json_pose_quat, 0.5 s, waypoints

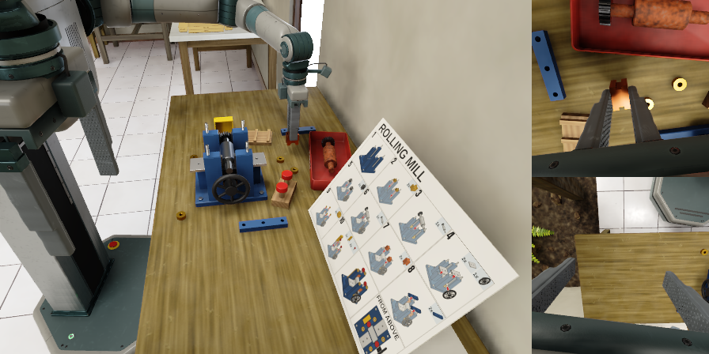R 369 -477 1139, 0 0 -100, 0 100 0, 128. L 657 130 870, 0 0 -100, 17 -99 0, 24. Base. Camera 593 -789 1424, -1 79 -62, 100 2 0
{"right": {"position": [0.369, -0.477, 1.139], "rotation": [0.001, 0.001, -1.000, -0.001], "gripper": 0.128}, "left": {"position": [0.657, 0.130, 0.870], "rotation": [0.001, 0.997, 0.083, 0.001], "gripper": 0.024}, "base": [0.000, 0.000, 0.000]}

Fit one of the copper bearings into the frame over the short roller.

{"right": {"position": [0.368, -0.477, 1.139]}, "left": {"position": [0.569, 0.011, 1.013], "gripper": 0.014}}
